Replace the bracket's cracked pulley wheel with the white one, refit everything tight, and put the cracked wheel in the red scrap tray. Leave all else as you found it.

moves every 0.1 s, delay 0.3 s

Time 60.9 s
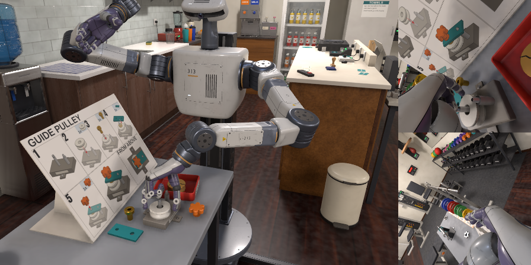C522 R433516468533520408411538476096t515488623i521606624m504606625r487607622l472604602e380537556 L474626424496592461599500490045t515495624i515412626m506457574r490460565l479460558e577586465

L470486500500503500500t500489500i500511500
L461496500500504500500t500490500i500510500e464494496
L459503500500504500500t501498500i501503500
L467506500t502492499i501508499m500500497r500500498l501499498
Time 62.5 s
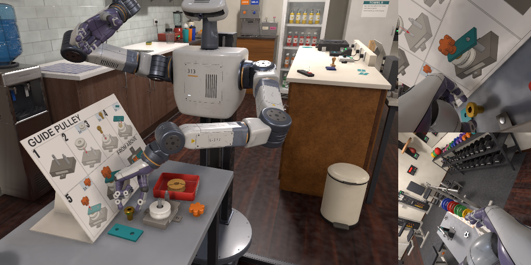C522 R433516468533520408411538477096t515488623i521606624m504606625r487607622l472604602e380537556 L453627423493592462599500483022t515479624i515428625m506457574r490460566l478461560e556585464

Lt500494500i500506500
Lt500497500i500502500
L500500500t500493499i501507499m500500498r500500499l501500499
Lt500496500i500505500m499500500r500501500l501500500
Lm500500501
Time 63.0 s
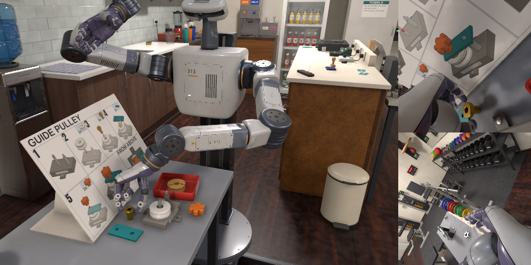C522 R433516468533520408411538477096t515488623i521606624m504606625r487607622l472604602e380537556 L453629424493592462599500483020t515478624i515429625m506457574r490460566l478461560e556586464

Lt500501500i500501500m500500501
Lt500496499i501505498m500500499r500499499l500500499
Lt500491498i501509497m500500497r500500497l500500497
Lt501490497m500500497l501500497
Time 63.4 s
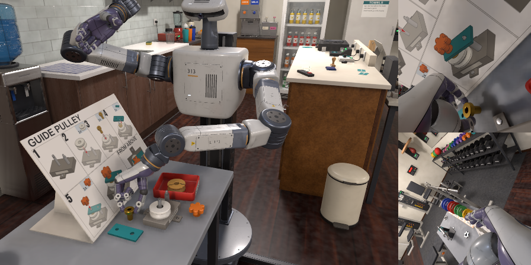C522 R433516468533520408411538477096t515488623i521606624m504606625r487607622l472604602e380537556 L453629424493592462599500483013t515473624i515434626m506457574r490460566l479461560e556586464

Lt501488497i501509498m500500497r500500497
Lm500500497r500500497l501499497
L500500500t501490498m500500497r500500497
Li501510497m500500497r500500497l500500498
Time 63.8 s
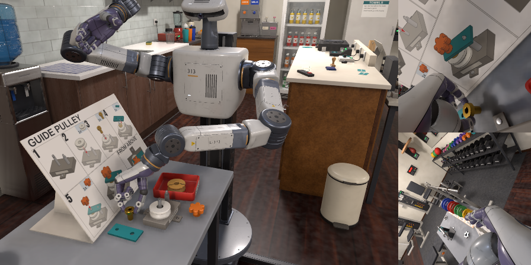C522 R433516468533520408411538477096t515488623i521606624m504606625r487607622l472604602e380537556 L453629424493592462599500483012t515472624i515436625m506457572r490460564l479461557e556586464

L500499500m500500497r500499497l500500498
L500490500
L500478500m500500497r500499498l500499498
L502465500
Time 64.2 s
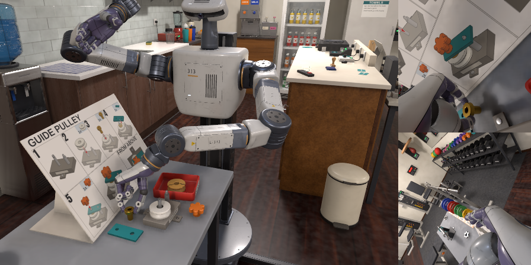C522 R433516468533520408411538477096t515488623i521606624m504606625r487607622l472604602e380537556 L453629424493592462599500483011t515472624i515435625m506456568r490460560l479460554e556586464

L507459501e508478495
L521462500m500499498r500499499l500499499
L535472501
L542484500
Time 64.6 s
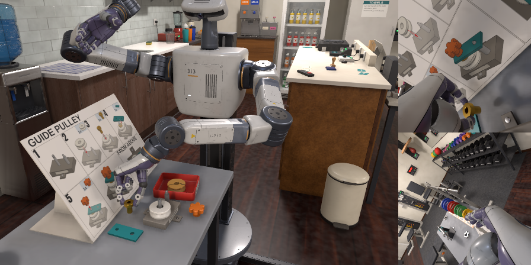C522 R433516468533520408411538476096t515488623i521606624m504606625r487607622l472604602e380537556 L453621424493592462599500483011t515472624i515436625m507456564r490459558l479459552e556583463

L541492500r499499499
L529503500
L514509500
L505508500
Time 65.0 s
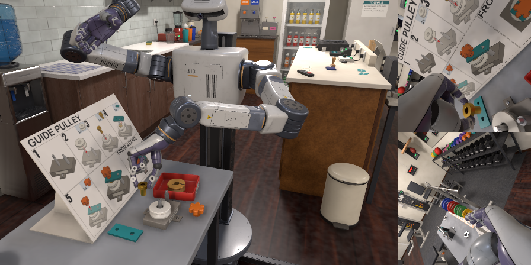C522 R433516468533520408411538476096t515488623i521606624m504606625r487607622l472604602e380537556 L466608424493592461599500483012t515472624i515436625m507455562r490458557l478459551e568577462

hold
hold
hold
L500504500
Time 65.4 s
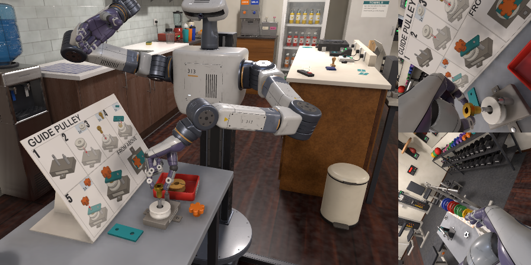C522 R433516468533520408411538476096t515488623i521606624m504606625r487607622l472604602e380537556 L474610424493592462599500483012t515472624i515436625m507455562r490458556l478458551e576579463

L499510500
L499514501
L500516501
L500516500
L500515500e502503501
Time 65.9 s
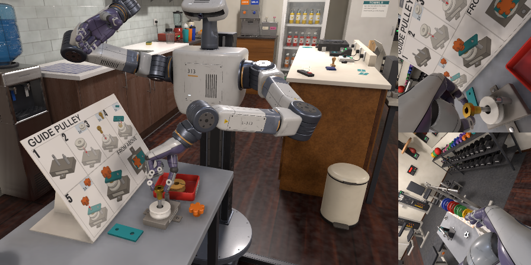C522 R433516468533520408411538477096t515488623i521606624m504606625r487607622l472604602e380537556 L474612424493592462599500483012t515472624i515436625m507455562r490458556l478458551e576580464

L500517500
L500517500
L500512500
hold
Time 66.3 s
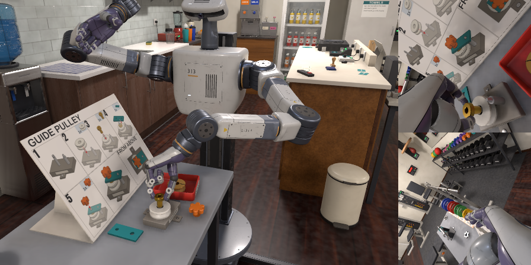C522 R433516468533520408411538477096t515488623i521606624m504606625r487607622l472604602e380537556 L474619424493592462599500483012t515472624i515436625m507455562r490458556l478458551e576582464

hold
hold
Li502509498r500499500
Lt502495499i501502500m500500501
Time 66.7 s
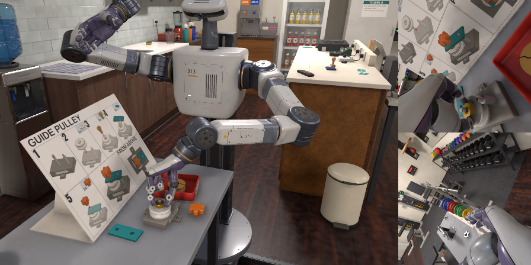C522 R433516468533520408411538476096t515488623i521606624m504606625r487607622l472604602e380537556 L474624424493592462599500483012t514472624i515436625m507455562r490458556l478458551e577584465

Lt501510502i500486503m500500502r500500501
Lt500526502i499473502m500501506r500501502l500501501
Lt499535499i499463498m500500506r500502506l501502505
Lt500527498i500473496m500500506r500503506l500501505
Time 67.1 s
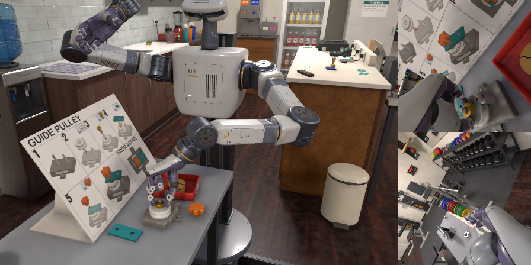C522 R433516468533520408411538476096t515488623i521606624m504606625r487607622l472604602e380537556 L474623424493592462599500483013t515472624i516435625m507455563r490457556l478458551e577584465

Lt501515498i501486497m500500506r500501507l500501504
Lt501507498
Lt500503499r500500502l501500502
L500498500t500492501i500505502r500500501l501500503
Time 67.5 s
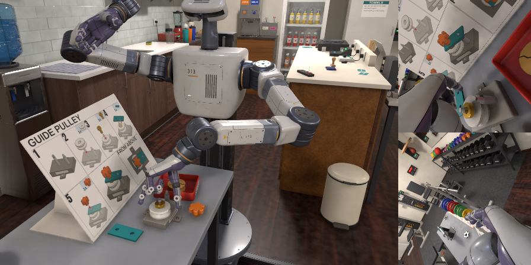C522 R433517468533520408411538477096t515488623i521606624m504606625r487607622l472604602e380537556 L474624424493592462599500483067t515508624i515397624m507456570r490460562l478460556e577584465

L498488499t500485501i500511501
L496477497500498500500t500487501i500511501
L491476494502491501500i500512495
L488483492504483503500i500512488
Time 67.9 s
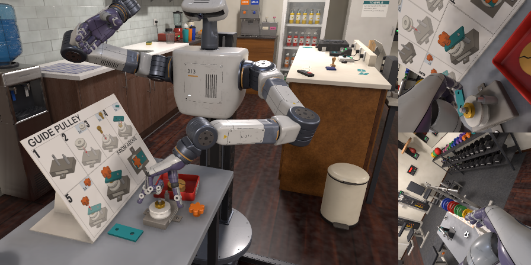C522 R433516468533520408411538477096t515488623i521606624m504606625r487607622l472604602e380537556 L474623424493592462599500483065t515507624i515398625m507456574r490460566l479461559e577584465

L487490492506477504500i501513483
L488494492507473505500t500500496i500504492
L488496492507472505500t500494491i500503494
L486497491507472504500t501488483
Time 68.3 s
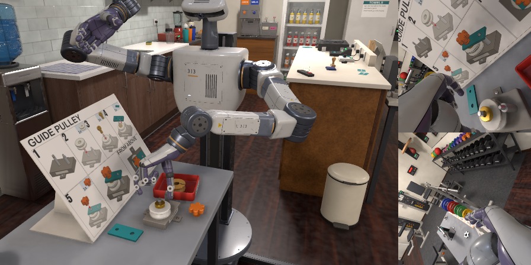C522 R433516468533520408411538477096t515488623i521606624m504606625r487607622l472604602e380537556 L471615421497594465600503500044t515496625i516417616m507456574r490460566l479461560e573580463

L485498490507471504500t501490494i500503498
L485498489507471505500t499502501i500500499e473495499
L486499490507472505500t499499496
L487500490507472505500t499500497i500501500
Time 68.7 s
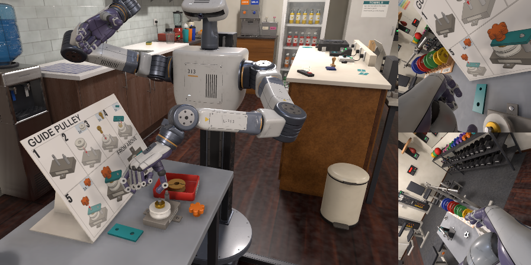C522 R433516468533520408411538477096t515488623i521606624m504606625r487607622l472604602e380537556 L465613418503597476591507541032t516486613i516422608m507456574r490460566l479461560e565580463

L488502492507471504500t500496497i501504499m500500498r500499498l500500498
L490503492507471504500t500501499i500500501m500500501r500499500l500501500
L490504493507471504500t500498498i500501500m500501500r500500499l500500499
L491508493507474504500t500500496i499497500m500500501r500500501l500500501
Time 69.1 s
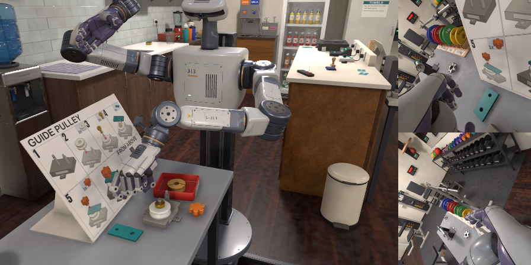C522 R433516468533520408411538477096t515488623i521606624m504606625r487607622l472604602e380537556 L459613414504599488566506575031t515485611i516423607m507456574r490460566l479461559e554579463

L489523493504484503500i500498500
L488537492501494501500r500500501
L492537495e489512506
L497527498
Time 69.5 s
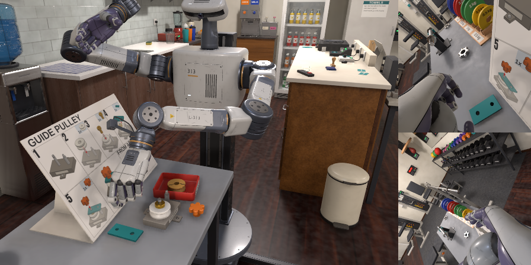C522 R433516468533520408411538477096t515488623i521606624m504606625r487607622l472604602e380537556 L455616412500600500532500595029t516484608i516423607m507457574r490460566l478461559e541579465

L500514500
hold
hold
hold
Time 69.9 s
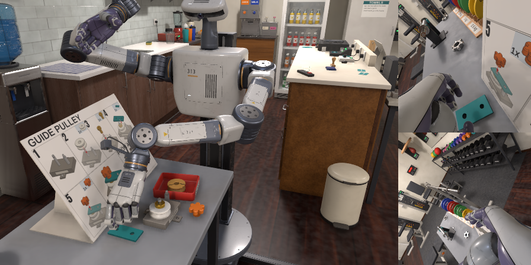C522 R433516468533520408411538477096t515488623i521606624m504606625r487607622l472604602e380537556 L452630410500600500530500596030t516484607i516422607m507456574r490460566l478461560e536584468

L499498498500502500500
L499498497500504500500
L499511498
L500525500
L500525500
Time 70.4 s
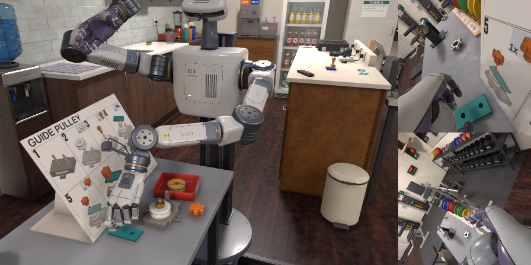C522 R433516468533520408411538476096t515488623i521606624m504606625r487607622l472604602e380537556 L452630410500600500531500595030t516484607i516422607m507456574r490460566l478461560e536584468

L500517500
L500508500
hold
Lt501495499i500506500
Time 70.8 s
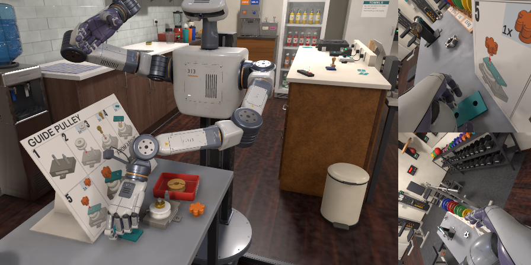C522 R433516468533520408411538477096t515488623i521606624m504606625r487607622l472604602e380537556 L452637409500600500533500594030t516484607i516422607m507456574r490460566l478461560e536588469

Lt502488499i501512500
L500502499i501512501
L500502500t500498500i500500499
Lt500496498i501504497m500500498r500500498l501500498
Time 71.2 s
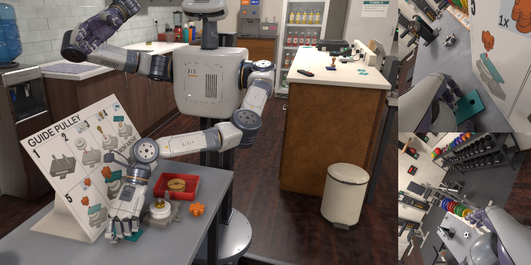C522 R433516468533520408411538476096t515488623i521606624m504606625r487607622l472604602e380537556 L452639409500600500533500594028t516483607i516423607m507456574r490460566l478461560e535588469

Lt501491496i502509495m500500497r500500497
Lt501490497i502511496m500500497r500500497l501499497
Lt501488497i502513496m500500497r500500497
Lm500500497r500500497l501500498
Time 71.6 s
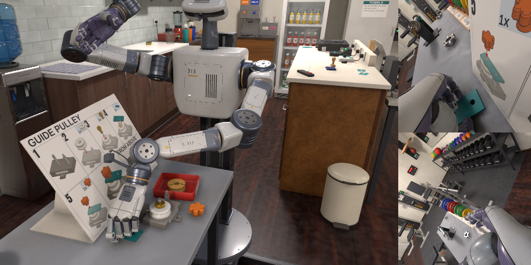C522 R433516468533520408411538476096t515488623i521606624m504606625r487607622l472604602e380537556 L452639409500600500533500594022t516478606i517428607m507456573r490460566l478461559e535589469

Lm500500497r500500497l500500498
Lm500500497r500500497l500500498
L500500500
L500489500t501487496m500500497r500499497l500499498
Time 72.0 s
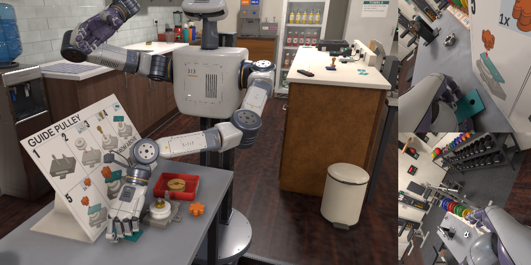C522 R433516468533520408411538476096t515488623i521606624m504606625r487607622l472604602e380537556 L452639409500600500533500594022t517478606i517428607m507456569r490460562l479460556e535588469

L502475501
L507460506500501500500e515484491
L513455512500503500500m500499498r500499498l500499498e524481488
L514467512500513500500
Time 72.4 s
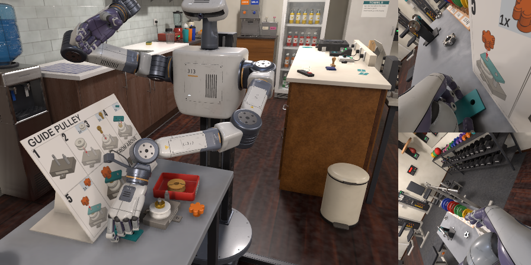C522 R433516468533520408411538477096t515488623i521606624m504606625r487607622l472604602e380537556 L452638409500600500533500594022t517479607i517428607m507456566r490459559l479460553e535588469

L511483509500524500500
L509493507501530500500r499499500
L509494508501530500500
L511494509500530500500
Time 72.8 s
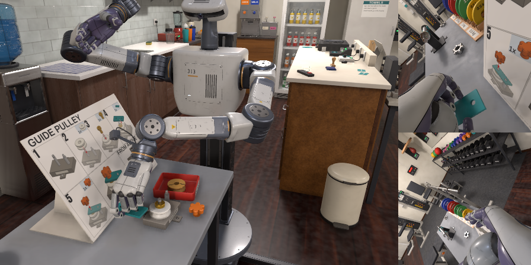C522 R433516468533520408411538476096t515488623i521606624m504606625r487607622l472604602e380537556 L456622413500600499541501591022t517479607i517428607m507455563r490458556l478458551e544582465

L513495511500530500500
L515496512500530500500
L515497512501530501500
L516498512501530500500
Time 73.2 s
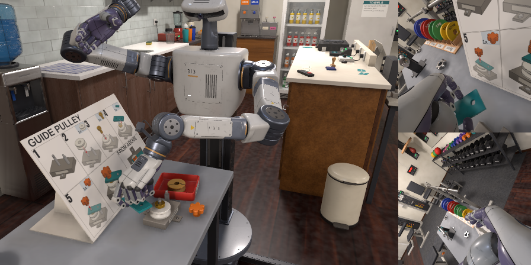C522 R433516468533520408411538476096t515488623i521606624m504606625r487607622l472604602e380537556 L460619416500600500576500565022t517479607i517428607m507455563r490457556l478458551e555583464

L516499513501530500500
L516498514500530500500
L515498513500530500500e504499500
L514499512500529500500e499497499
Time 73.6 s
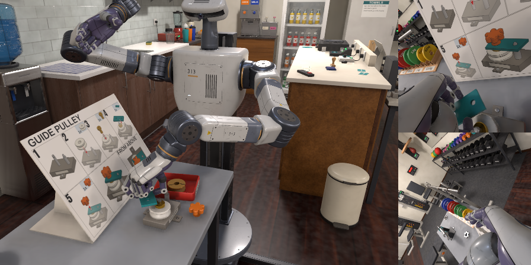C522 R433516468533520408411538476096t515488623i521606624m504606625r487607622l472604602e380537556 L467618421500600500596500527022t517479607i517428607m507455563r490457556l478458551e562585464

L512500509501526500500
L508504507501518500500
L506509505500508499500
L504508504500503499500
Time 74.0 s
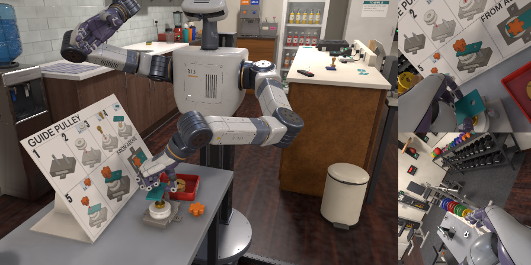C522 R433516468533520408411538476096t515488623i521606624m504606625r487607622l472604602e380537556 L473618427500600499599500484022t517479607i517428607m507455563r490457556l478458551e564585464

hold
hold
hold
L499500499501500500500
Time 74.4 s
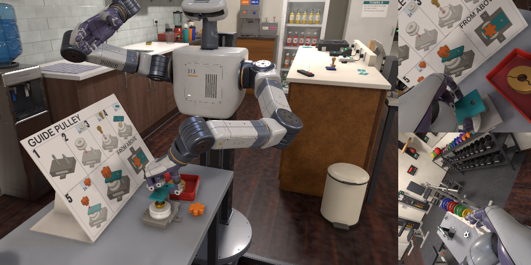C522 R433516468533520408411538477096t515488623i521606624m504606625r487607622l472604602e380537556 L476620429500600500594500467022t517479607i517428607m507455563r490457556l478458551e563586464

L499501499503500499500
L500502499504500499500
L500503500
L500504500
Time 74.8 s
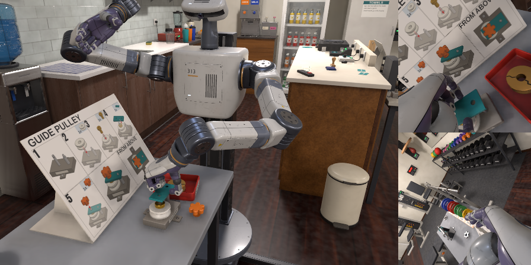C522 R433516468533520408411538477096t515488623i521606624m504606625r487607622l472604602e380537556 L476621429500600501594500467022t517479607i517428607m507455563r490457556l478458551e563586464

L500505500
L500505500
L500505500
L500504500
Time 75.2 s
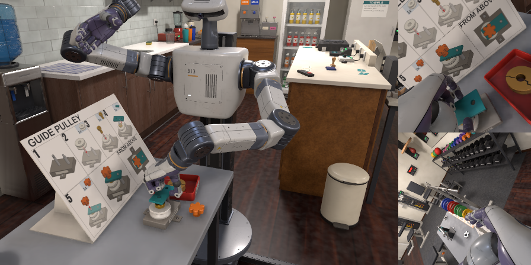C522 R433516468533520408411538477096t515488623i521606624m504606625r487607622l472604602e380537556 L476622429501600504594501467022t517479607i517428607m507455563r490457556l478458551e561586464

L500504500
L500503500
hold
hold
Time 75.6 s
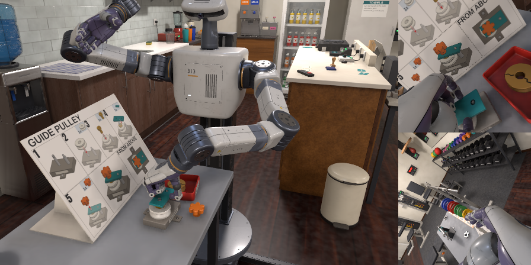C522 R433516468533520408411538477096t515488623i521606624m504606625r487607622l472604602e380537556 L476624429501600504594500467022t517479607i517428607m507455563r490457556l478458551e561587464

hold
L500500500t500488497i501509499
Lt502494506i499500510m500500501
Lt499506515i498482517m500501505r500500502l500501501
Lt495524516i497473514m500501508r500502506l500501503
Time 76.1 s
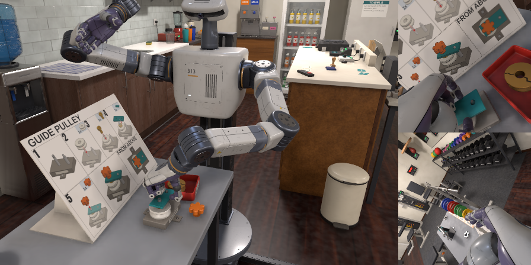C522 R433516468533520408411538477096t515488623i521606624m504606625r487607622l472604602e380537556 L476625429501600504594500467022t517479607i517428607m507455563r490457556l478458551e561588465

Lt494528510i500475505m500499507r500501505l501502506
Lt500525501i501488500m500500506r500501507l501502507
Li501493498r500501505
Ll500500502
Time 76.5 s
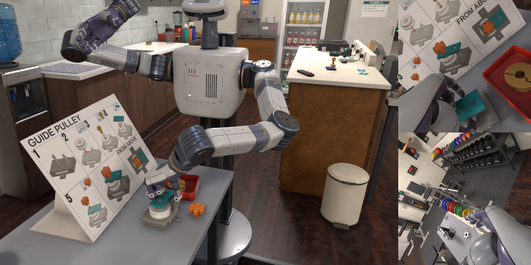C522 R433516468533520408411538476096t515488623i521606624m504606625r487607622l472604602e380537556 L476625429501600504594501467039t516487622i514410625m507456568r490458559l478459552e561588465

Li500498499l500500501
Lt500501500
hold
hold
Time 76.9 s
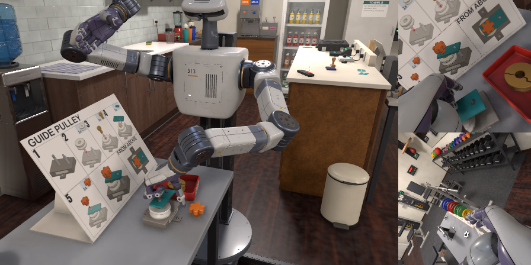C522 R433516468533520408411538476096t515488623i521606624m504606625r487607622l472604602e380537556 L476625429501600504594500467069t515511623i515398625m507456574r490460566l478461559e561588465

hold
L501491500t500489501i500511500
L504481500
L515475499499497500500t500486501i500510500
L528476499499493500500t500488500i500510500
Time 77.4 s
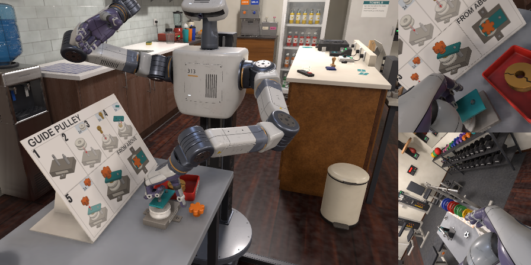C522 R433516468533520408411538476096t515488623i521606624m504606625r487607622l472604602e380537556 L476625429501600504594500467070t515512623i515399625m507456574r490460566l478461559e561588465

L539484498498490500500t500488500i500511500e545496503
L544495498498489500500t500497500i500499500e549498506
L539509498499491500500t500493500i500505500r500500499e542506510
L529518498499493501500t500497500i500503500r501500500e531510510
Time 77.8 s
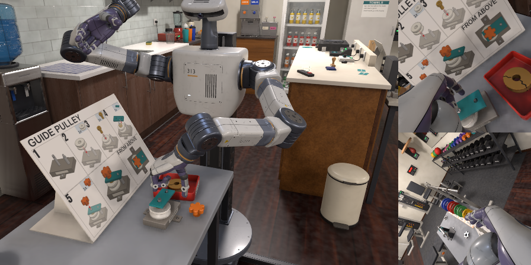C522 R433516468533520408411538476096t515488623i521606624m504606625r487607622l472604602e380537556 L482616429501600503596500471047t515496625i515413626m507456574r490460566l478461559e568585464

L516521499t500497500i500503500
L506517500t500497500i501504500
L501510500t500488499i501513498m500500498r499500498l501499498
Lt500497499i500504499m499500500r499500500l501500500
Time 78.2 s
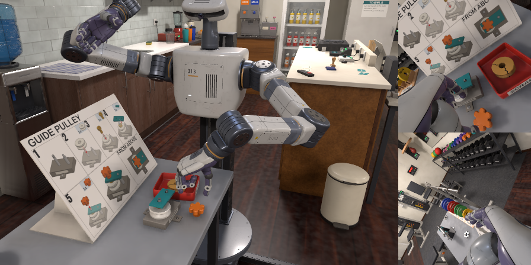C522 R433516468533520408411538476096t515488623i521606624m504606625r487607622l472604602e380538556 L498618428500600500599500485035t515488625i515420626m507456574r490460566l478461559e586587467

Lt499502500i499495500m500500501l500500501
hold
L499501500t500503500m500500501
L499509501500501499500
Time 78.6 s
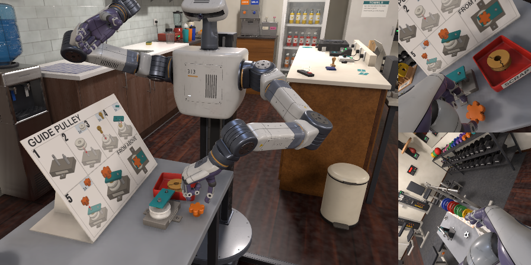C522 R433516468533520408411538477096t515488623i521606624m504606625r487607622l472604602e380538556 L500623428500600500599500486023t515480624i516429625m506456573r490460565l479461558e588589469

L499517501500502499500
L499518501500502500500
L500515500
L501509500
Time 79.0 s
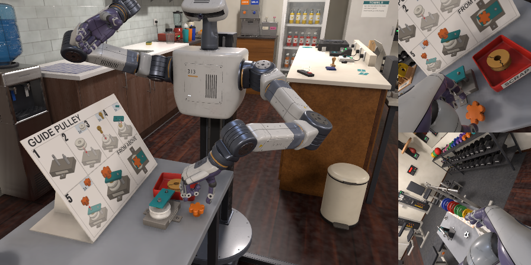C522 R433516468533520408411538477096t515488623i521606624m504606625r487607622l472604602e380538556 L499624428500600500599500485032t515485624i515421625m506456574r490460566l478461560e587589469

hold
L500500500
Lt500493500i500506500
Lt500487500i500512500
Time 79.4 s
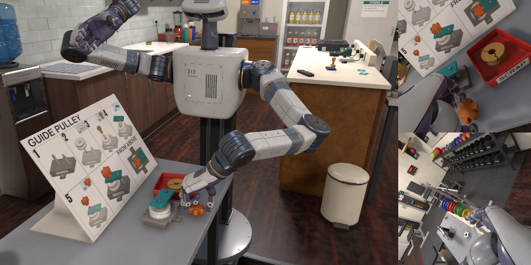C522 R433516468533520408411538477096t515488623i521606624m504606625r487607622l472604602e380538556 L499631428500600500599500483032t515485624i515421625m506456574r490460566l478461560e587592469

Lt500492500i500509500
L500500500t501495499i501505499m500500499l501500499
Lt501489498i502511497m500500497r500500497l501500497
Lt501481495i502518495
Lm500500497r500500497l501500497
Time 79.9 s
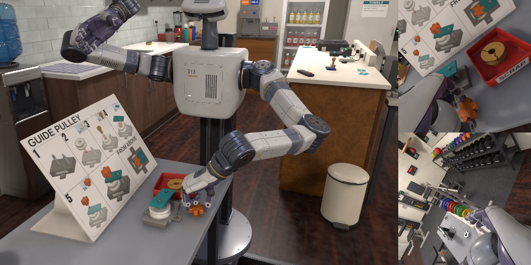C522 R433516468533520408411538476096t515488623i521606624m504606625r487607622l472604602e380538556 L499631428500600500599500483020t515477624i515428626m506456574r490460566l478461560e587592469

Lt501481495i502519495m500500497r500500497l501499497
Lm500500497
Lm500500497r500500497l500500498
Lt502481495m500500497r500499497l500500498
